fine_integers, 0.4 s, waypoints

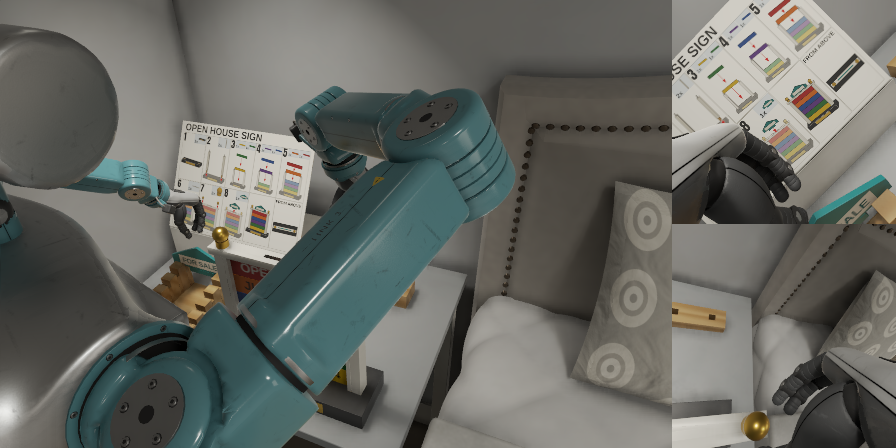R 478 -49 1131, -30 16 -94, 83 -45 -34, 42, tips 15 18 124, 24 75 125, 6 76 125. L 512 481 922, 2 1 -100, -98 -19 -2, 15, tips 15 -32 124, 24 -62 126, 6 -62 125. Base. Camera -51 -478 1613, 63 55 -55, 63 -78 -6
47751,-4918,113066,-24334,-14532,2520,4223,1482,1798,12400,2375,7478,12549,637,7565,12487,51202,48055,92223,-24080,19853,-204,1496,1496,-3183,12443,2411,-6162,12561,627,-6195,12518,0,0,0

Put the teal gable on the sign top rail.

47752,-4919,113058,-24330,-14532,2528,4251,1497,1799,12402,2370,7471,12546,639,7545,12482,51430,48679,85098,-24508,19179,-345,1491,1464,-3200,12484,2417,-6179,12566,626,-6211,12526,2,11,-1
